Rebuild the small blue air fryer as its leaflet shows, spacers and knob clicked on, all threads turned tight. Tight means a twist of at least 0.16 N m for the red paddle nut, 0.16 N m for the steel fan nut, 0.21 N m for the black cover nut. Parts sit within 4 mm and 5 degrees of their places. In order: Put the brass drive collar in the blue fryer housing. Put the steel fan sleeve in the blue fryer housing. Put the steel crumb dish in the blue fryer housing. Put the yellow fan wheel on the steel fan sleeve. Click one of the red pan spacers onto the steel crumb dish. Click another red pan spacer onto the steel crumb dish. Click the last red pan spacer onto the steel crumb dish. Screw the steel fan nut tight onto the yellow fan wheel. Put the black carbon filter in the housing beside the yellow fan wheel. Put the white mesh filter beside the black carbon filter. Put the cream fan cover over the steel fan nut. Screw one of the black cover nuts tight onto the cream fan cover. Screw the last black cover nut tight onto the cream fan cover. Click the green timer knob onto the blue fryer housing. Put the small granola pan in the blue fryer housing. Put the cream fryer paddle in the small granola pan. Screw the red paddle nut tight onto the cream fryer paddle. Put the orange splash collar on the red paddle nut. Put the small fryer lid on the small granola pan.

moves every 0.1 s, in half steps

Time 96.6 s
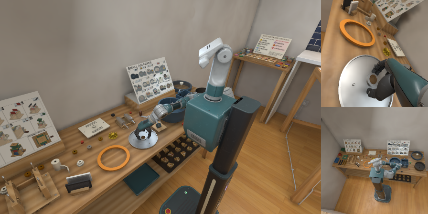C534 R486701454500600500401500490046t514516625i523576625m506577625r490540566l479539560e570659513

hold
Rt501506500
hold
hold
Rt501506500
hold
Rt501506499
Rt501507499
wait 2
Rt501506499i500498500m500497499
Rt502516497i500492499m500492498r500501498l500500498
Rt503526493i499487498m499487497r500500497
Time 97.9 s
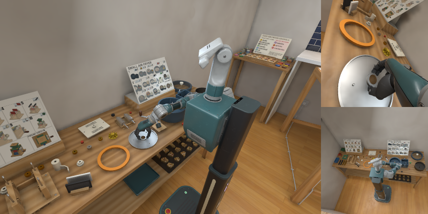C534 R485701454500600500401500490037t514523624i524574625m506575625r490540565l479539559e570659513

R499494498t503526492i499487497m499487496l501500497
R501476497t503527492i499486497m499487496r500500497
R499448498t502523494i499488498m500488497r500500497l501501497
R501420497t502525493i498487497m500487496
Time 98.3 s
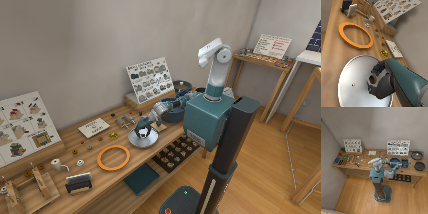C534 R485694455500600500400500490035t515524624i524574625m506574625r490540561l479540555e570658514

R500400496t503526492i498486497r500500497l500500498
R498388496l500500498e466442518
R504388505500494500500r500501497l500500498e477434522
R516392517499484498500
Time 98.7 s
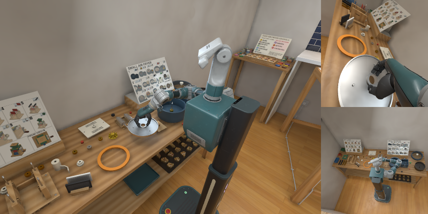C534 R486672455500600500401500487035t515524624i524574625m505574625r490540558l479540553e564647518

R531410539499476498500l500501498
R547434563500468500500r499501498
R555460577500464500500
R558480580500462500500
